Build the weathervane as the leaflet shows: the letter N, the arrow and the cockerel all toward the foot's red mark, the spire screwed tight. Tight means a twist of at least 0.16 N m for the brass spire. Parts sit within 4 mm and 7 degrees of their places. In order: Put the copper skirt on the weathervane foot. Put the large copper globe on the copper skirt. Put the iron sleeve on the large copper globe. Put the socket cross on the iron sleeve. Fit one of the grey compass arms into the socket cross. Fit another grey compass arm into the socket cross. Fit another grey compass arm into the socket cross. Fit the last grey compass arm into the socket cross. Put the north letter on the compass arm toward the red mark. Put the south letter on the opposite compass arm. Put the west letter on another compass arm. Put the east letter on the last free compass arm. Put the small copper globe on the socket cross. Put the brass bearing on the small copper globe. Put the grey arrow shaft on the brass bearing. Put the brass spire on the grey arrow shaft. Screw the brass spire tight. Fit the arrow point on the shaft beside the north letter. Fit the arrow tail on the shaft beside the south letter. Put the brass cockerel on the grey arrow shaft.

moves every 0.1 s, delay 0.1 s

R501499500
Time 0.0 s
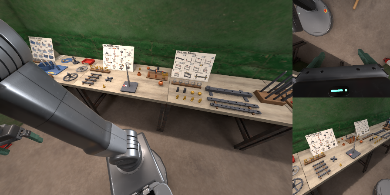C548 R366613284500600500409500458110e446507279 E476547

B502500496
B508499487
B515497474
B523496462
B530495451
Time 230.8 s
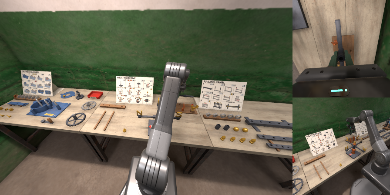C538 R574635438496600501510500599021e534542362 E507538

R462460470500499499500
R462460470500499499500
R462460471
R462461471499499499500
R463463469
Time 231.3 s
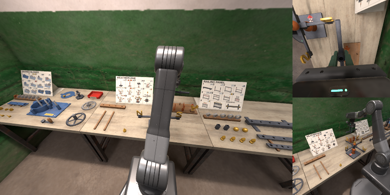C538 R554614422497600501509499600021e521522341 E507538

R465470464
R468477459500499499500
R473486456499498499500
R477492455
R482496460
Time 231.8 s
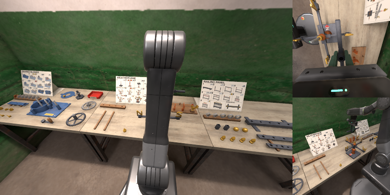C538 R536600402499600500507500600021e512510318 E507538

R485498466
R489499474500499499500
R492498482
R496498490
R499499496
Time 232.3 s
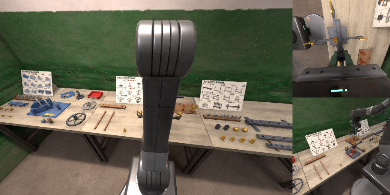C538 R529599385500600500505500600021e509507301 E507538

R499499499
hold
R500498499
hold
hold
hold
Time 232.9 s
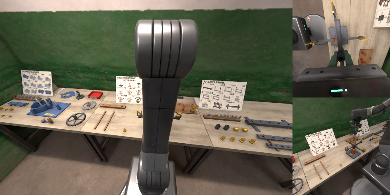C538 R528599384500600500505500600021e509506300 E507538

hold
R501499500
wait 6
R499498497
R497498494
R495499490
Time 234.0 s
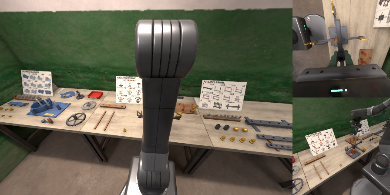C538 R528600384500600500505500600021e509506300 E507538

R494500488
R495502488
R496504491
R498506495
R499507498
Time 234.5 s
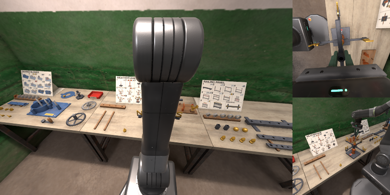C538 R526601379500600500505500600021e509506296 E507538

R500507499
R500504499
R500501500
R499499500
R499499500
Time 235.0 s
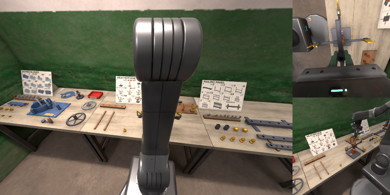C538 R526605378500600500505500600021e509506297 E507538

R499499498
R500499497
R501499498
R502499499
R502499500
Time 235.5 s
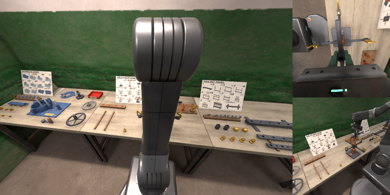C538 R525605378500600500505500600021e509506296 E507538

hold
R500500501
R499500501
hold
R499500499
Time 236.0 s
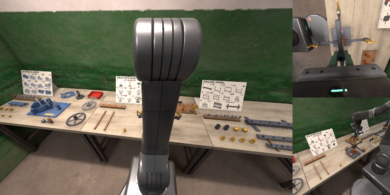C538 R526605379500600500505500600021e509506297 E507538

R500500498
R500500498
hold
R500499499
hold
hold
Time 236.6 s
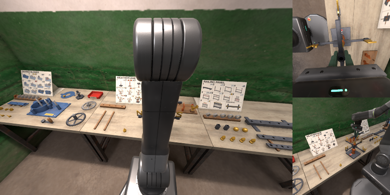C538 R526606378500600500505500600021e509506297 E507538

R500501499
R500504499
R500510499
R500515499
R500518499
R500519499
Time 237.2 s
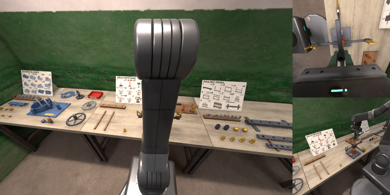C538 R526611378500600500505500600021e509506300 E507538

R500516499
R500512499
R500506499
R500502499
hold
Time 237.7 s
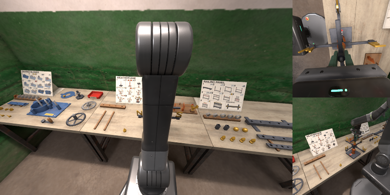C538 R526619378500600500505500600021e509507304 E507538

hold
hold
R500500499500500500518
hold
hold
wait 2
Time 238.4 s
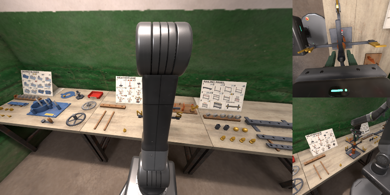C538 R526619378499600500505500600039e509507305 E507538

hold
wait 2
R500495499
R500490499
R500482499
R498476500500500500516
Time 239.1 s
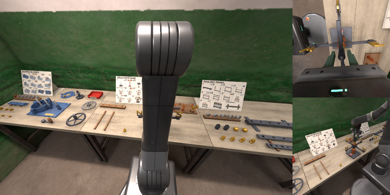C538 R526617378500600500505500600039e509507303 E507538

R490475499500497500500
R479478498500493500500
R464485496500487500500
R452494494499483500500
R446501494499481500500
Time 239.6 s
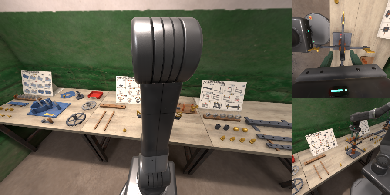C538 R514606377500600500491500600055e508506295 E507538

R446508495500480500500
R450517495500479501500
R455525495500479501500
R461534496500480501500
R465542496500480501500
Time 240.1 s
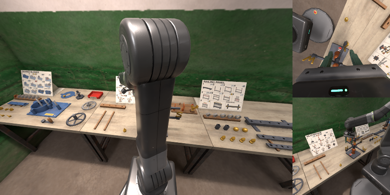C538 R487614374501600500454501589055e504506297 E507538

R468548497500480501500
R470550497500480501500
R471551497500479501500
R471551496501479501500
R472548496501481501500
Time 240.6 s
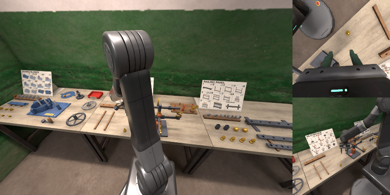C538 R471638373501600499426501568055e490511314 E507538

R474544497500483501500
R479538497500485501500
R483532498500487500500
R488523498500491500500
R491515498500494501500
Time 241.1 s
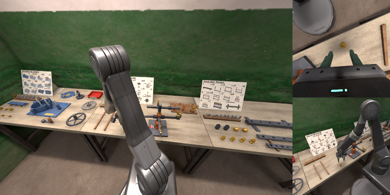C538 R457662371501600500408501540055e473521328 E507538

R496507499501496501500
R499503500
R500501499
hold
hold
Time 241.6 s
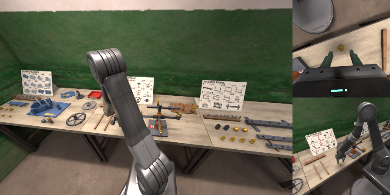C538 R455665371500600500407500536055e469524331 E507538

hold
hold
hold
hold
R502499500
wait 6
R501503499
R501507499
R501513500
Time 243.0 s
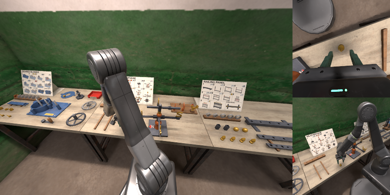C538 R456665371500600500407500536055e469524331 E507538

R501518500
R501522500499500500500
R501522499
R501516500
R501508500
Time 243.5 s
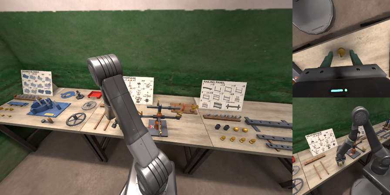C538 R456676371500600499407501536055e463531338 E507538

R501503499
hold
hold
R500499500500500500460
R500499500500500500460
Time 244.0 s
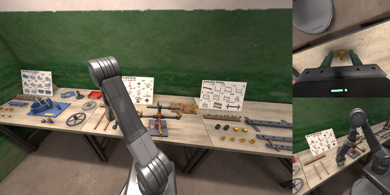C538 R456678371500600499407500536055e462533340 E507538

R501499499500500501460
R501499499
R501499500501500500472
hold
hold
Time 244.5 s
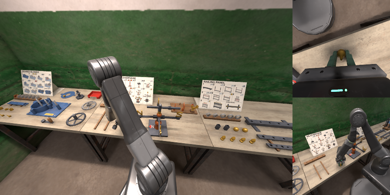C538 R456678371500600500407500536027e462533339 E507538

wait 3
R501497499
R501493499
R501487499500499500500
R501481499500498500500
R502470500500494500500
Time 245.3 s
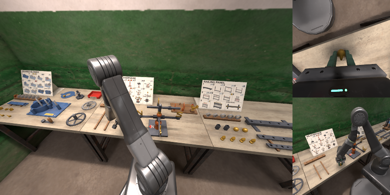C538 R456675371500600500406500535027e464531338 E507538

R505459500500488500500
R507449500500481500500
R509443500499477500500
R509441501499475500500
R509440501500473500500
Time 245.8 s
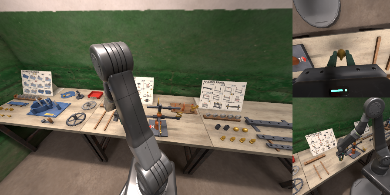C538 R458652372500600500400500509027e478517323 E507538

R510440501500473500500
R510440501500474500500
R512444501500474499500
R517449501500473499500
R524457503500473500500
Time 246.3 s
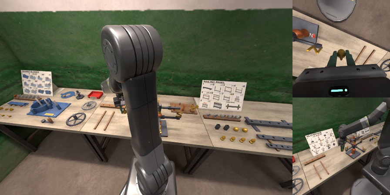C538 R464619372500600500409500460027e495508303 E507538

R532466504500474500500
R541477505500474500500
R548486505500474500500
R555493506500474499500
R559498506500474499500
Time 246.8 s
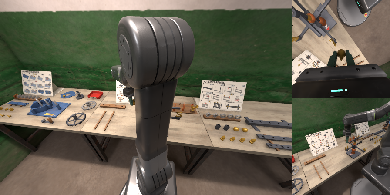C538 R483603375499600500440499420027e505506294 E507538

R557501506500475499500
R553501506500477499500
R546500505500480499500
R538500504501484499500
R528501503501488499500
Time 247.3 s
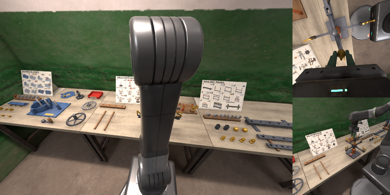C538 R512602378499600499480499402027e507506294 E507538

R519501502500492499500
R510500501500495500500
R504500501
R502500500
hold
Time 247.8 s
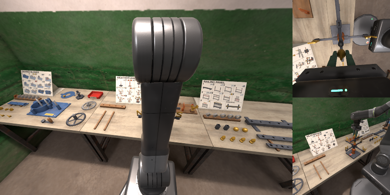C538 R521603379499600500495500400027e508506296 E507538

hold
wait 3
R499499500
hold
R499500499
hold
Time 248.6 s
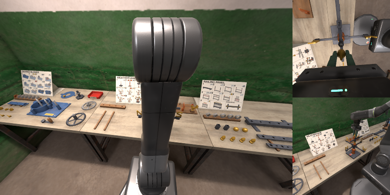C538 R521603379500600500494500400027e508506296 E507538

hold
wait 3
R502500500
R505501499
R510503499500500499500
R512505499
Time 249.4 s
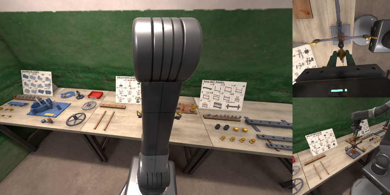C538 R522603379500600500494500400027e508506296 E507538

R509506499
R505506499
R502506499
R501507499
R500505499
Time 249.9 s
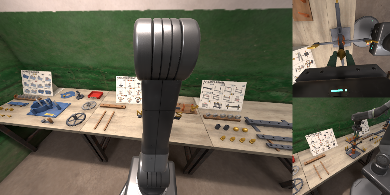C538 R526607379500600500494500400027e509506298 E507538

R500503500
R500501500
hold
hold
R500501500500514500500
R500501500500529500500
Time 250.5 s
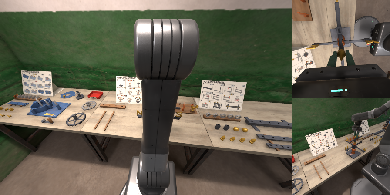C538 R526608379500600500492500400027e509506299 E507538

R500501500500540500500
R500501500500548499500
R500501500500551499500
R500501500500552500500
R500501500501552499500
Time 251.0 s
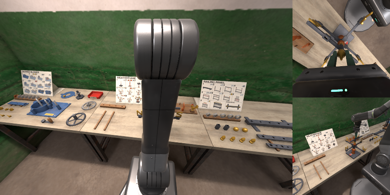C538 R526608379500600499421500439027e509506299 E507538

R500501501501552499500
R500501501500552499500
R500501501500552499500
R501501501501552499500
R501501501501553499500
